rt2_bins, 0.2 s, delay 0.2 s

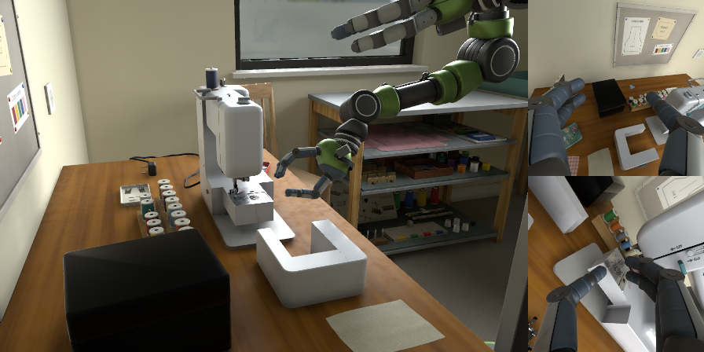R 530 -109 116, 92 22 -32, 38 -37 85, 26, tips 0 -22 145, 12 21 147, -12 21 147. L 520 190 420, 93 -13 -34, -14 -99 0, 86, tips 0 52 146, 12 -51 146, -12 -51 146. Base. Camera 721 726 433, -16 -93 -34, -99 17 0

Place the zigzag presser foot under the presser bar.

0 125 118 120 153 153 81 203 128 128 128 128 128 128 128 128 128 128 128 128 128 128 128 81 128 128 128 128 128 128 128 128 128 128 128 128
